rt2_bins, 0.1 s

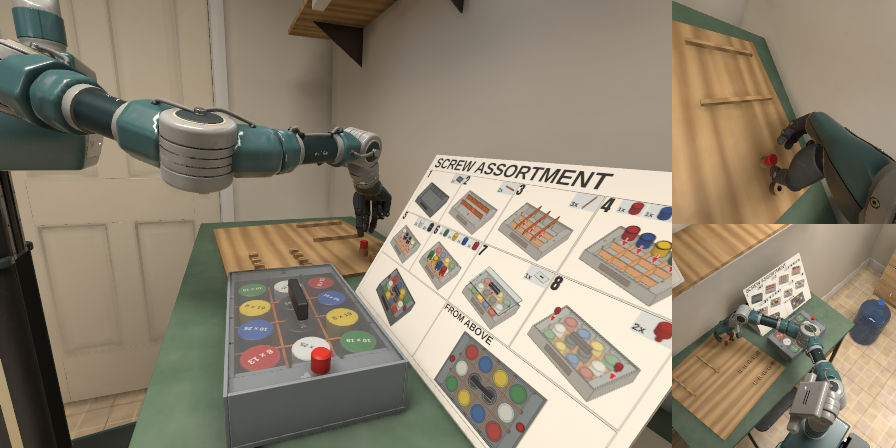R 679 -218 957, -3 -1 -100, 78 62 -3, 34, tips 15 22 124, 23 71 125, 6 71 125, -10 40 66, -21 39 60. Base. Camera 283 -882 1162, 42 88 -25, 91 -42 3

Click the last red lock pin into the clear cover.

0 128 128 128 128 128 128 164 128 128 128 128 128 128 128 128 128 128 128 128 128 128 128 128 128 128
